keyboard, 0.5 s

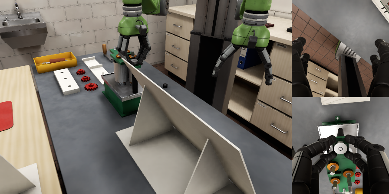R -42 285 712, 0 100 0, -90 0 -44, 15, tips 18 -15 147, 18 16 147, -18 16 147, -18 -16 147. L 285 286 597, 0 100 0, -93 0 37, 126, tips 18 74 147, 18 -74 147, -18 -74 147, -18 74 147. Base. Camera 1345, 0 52 85, 100 1 0

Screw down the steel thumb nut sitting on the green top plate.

R> q55 x1
